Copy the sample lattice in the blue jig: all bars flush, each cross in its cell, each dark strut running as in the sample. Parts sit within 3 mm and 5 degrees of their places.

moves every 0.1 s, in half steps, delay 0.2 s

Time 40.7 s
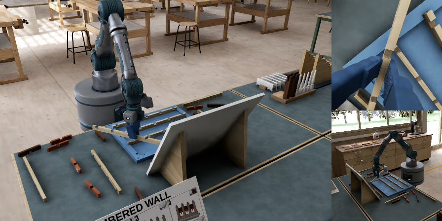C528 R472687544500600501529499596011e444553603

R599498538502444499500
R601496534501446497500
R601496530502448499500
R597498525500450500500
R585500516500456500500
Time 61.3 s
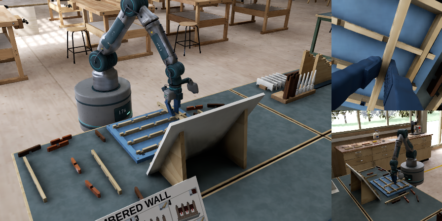C528 R515689594502600501584498554011e465550626

hold
hold
hold
R498498501500502500500
R501500502
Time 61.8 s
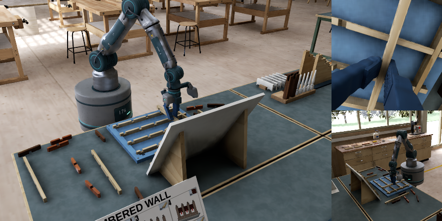C528 R515692594502600500584498554011e466551626

R501504502502500499500
R501508502501500497500
R501510502
R499510503
R498510501
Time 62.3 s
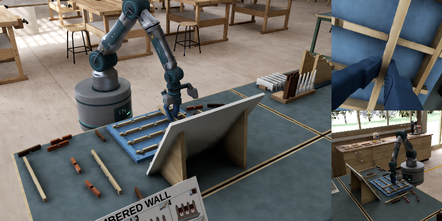C528 R516694594503600501585497553011e467552625

R498508501
R498508501
R498508501
R498510501
R498510501
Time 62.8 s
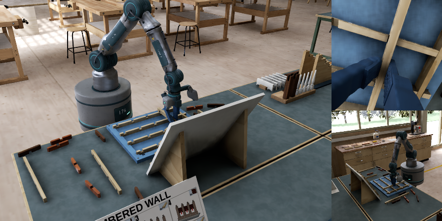C528 R516697594503600501585497553011e469554624

R498510501
R498508501
R498508501
R498508501
R498508501
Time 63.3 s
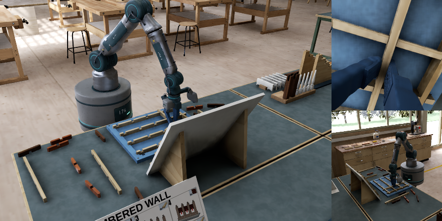C528 R516700594503600501585497553011e470556623

hold
hold
R498498501
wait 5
R498498501500500500514
R498498501500500500507
hold
